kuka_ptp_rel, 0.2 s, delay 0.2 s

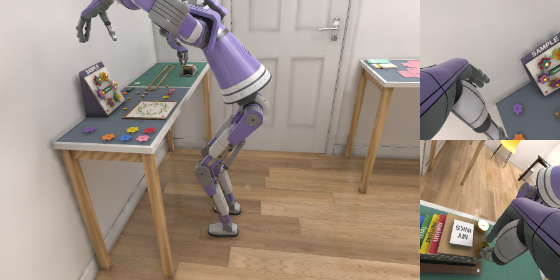R joints -23 106 22 85 118 -96 -160, 316 -487 884, 0 1 -100, -93 36 0, 3, tips 15 34 124, 15 60 126, 7 43 74, -10 40 66. L joints 45 107 17 123 101 -78 37, 398 325 1180, 0 0 -100, -100 0 0, 96, tips 15 12 123, 21 -106 124, 4 -106 125, -13 -107 122. Torso joints 407. Base. Camera -210 1368 1346, 17 -86 -48, -98 -17 -5

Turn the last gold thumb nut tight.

R: PTP_REL {A1 -1.61, A2 0.21, A3 0.15, A4 -0.56, A5 0.88, A6 1.45, A7 0.44}
R: GRIP(3.6)
L: PTP_REL {A1 -0.04, A2 0.05, A3 0.03, A4 0.02, A5 0.02, A6 0.03, A7 0.03}
